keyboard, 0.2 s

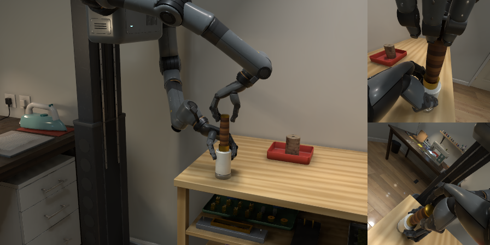R 147 376 1378, -1 100 0, -97 0 26, 36, tips 17 21 123, 26 73 125, 6 72 125, -15 73 121. L 143 519 1381, 10 74 -66, -99 0 -15, 47, tips 17 -17 123, 26 -79 125, 6 -81 125, -15 -74 121. Base. Camera 601, 0 28 96, 100 0 0

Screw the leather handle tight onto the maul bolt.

R> q2 L> x15
